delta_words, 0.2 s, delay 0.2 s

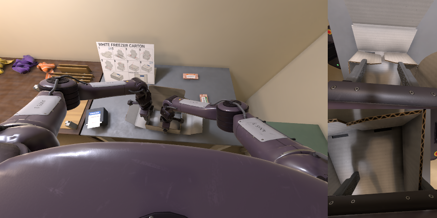R 22 823 297, 0 100 2, -20 2 -98, 104. L -106 750 345, 0 100 1, 18 -1 98, 68. Base. Camera 836, 0 89 46, 100 0 0

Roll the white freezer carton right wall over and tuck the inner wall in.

R right 1 up 11 away 1 tipnear 1 ccw 2 open 6 L left 2 down 10 away 1 tipaway 0 close 1 B500500500
